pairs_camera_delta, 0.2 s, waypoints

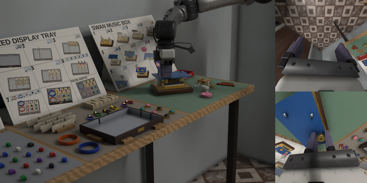R 112 -71 1582, 3 96 29, 11 29 -95, 23. L 705 -198 1423, 3 96 29, -99 -1 14, 94. Base. Camera 479, -3 -96 -29

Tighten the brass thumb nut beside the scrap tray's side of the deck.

R: position x=+0 y=+0 z=+0 rotation rx=+0.9 ry=+25.3 rz=+7.7 grip=-6
